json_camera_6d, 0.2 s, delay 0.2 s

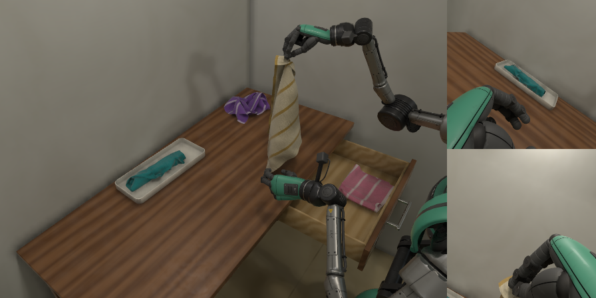R 200 -294 1088, -62 57 54, -68 -73 -1, 0, tips 13 43 124, 22 45 124, 6 51 125, -10 43 56, -22 42 51. L 165 74 1091, -7 -23 97, 100 -8 6, 30, tips 15 -24 125, 24 -69 125, 6 -69 125, -10 -40 66, -21 -39 60. Base. Camera 1708, -4 -78 -62
{"right": {"position": [0.200, -0.294, 1.088], "rotation": [-0.394, 0.374, -0.839, -0.680, -0.733, -0.008], "gripper": 0.000, "thumb": [0.013, 0.043, 0.124], "index": [0.022, 0.045, 0.124], "middle": [0.006, 0.051, 0.125], "ring": [-0.010, 0.043, 0.056], "little": [-0.022, 0.042, 0.051]}, "left": {"position": [0.165, 0.074, 1.091], "rotation": [-0.064, -0.970, -0.233, 0.995, -0.079, 0.056], "gripper": 0.030, "thumb": [0.015, -0.024, 0.125], "index": [0.024, -0.069, 0.125], "middle": [0.006, -0.069, 0.125], "ring": [-0.010, -0.040, 0.066], "little": [-0.021, -0.039, 0.060]}, "base": [0.000, 0.000, 0.000]}

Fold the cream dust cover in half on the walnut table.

{"right": {"position": [0.200, -0.294, 1.087], "rotation": [-0.377, 0.383, -0.843, -0.686, -0.728, -0.024], "gripper": 0.000, "thumb": [0.019, 0.072, 0.110], "index": [0.020, 0.036, 0.119], "middle": [0.005, 0.037, 0.118], "ring": [-0.011, 0.042, 0.056], "little": [-0.021, 0.042, 0.051]}, "left": {"position": [0.165, 0.074, 1.091], "rotation": [-0.064, -0.970, -0.234, 0.995, -0.079, 0.056], "gripper": 0.030, "thumb": [0.015, -0.024, 0.125], "index": [0.024, -0.069, 0.125], "middle": [0.006, -0.069, 0.125], "ring": [-0.010, -0.040, 0.066], "little": [-0.021, -0.039, 0.060]}, "base": [0.000, 0.000, 0.000]}
